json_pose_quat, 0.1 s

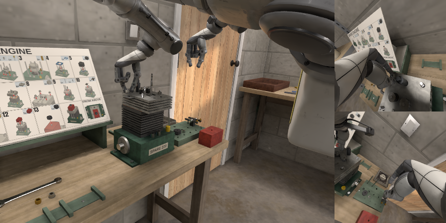R 592 -249 352, 0 0 -100, 100 0 0, 12, tips 15 31 134, 17 70 135, 7 47 80, -11 43 71. L 698 16 256, 0 0 -100, -74 -68 0, 3, tips 16 -35 134, 18 -60 136, 6 -47 80, -11 -44 71. Base. Camera 43 512 422, 64 -71 -29, -73 -68 6
{"right": {"position": [0.592, -0.249, 0.352], "rotation": [0.000, 0.708, 0.706, 0.003], "gripper": 0.012, "thumb": [0.015, 0.031, 0.134], "index": [0.017, 0.070, 0.135], "middle": [0.007, 0.047, 0.080], "ring": [-0.011, 0.043, 0.071]}, "left": {"position": [0.698, 0.016, 0.256], "rotation": [0.001, -0.916, 0.401, 0.001], "gripper": 0.003, "thumb": [0.016, -0.035, 0.134], "index": [0.018, -0.060, 0.136], "middle": [0.006, -0.047, 0.080], "ring": [-0.011, -0.044, 0.071]}, "base": [0.000, 0.000, 0.000]}

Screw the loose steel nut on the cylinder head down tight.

{"right": {"position": [0.592, -0.248, 0.352], "rotation": [0.001, 0.708, 0.706, 0.002], "thumb": [0.015, 0.030, 0.134]}, "left": {"position": [0.698, 0.016, 0.255], "rotation": [-0.001, -0.807, 0.590, 0.000], "gripper": 0.000, "thumb": [0.017, -0.046, 0.131], "index": [0.020, -0.048, 0.131], "middle": [0.006, -0.047, 0.076], "ring": [-0.011, -0.044, 0.069]}}
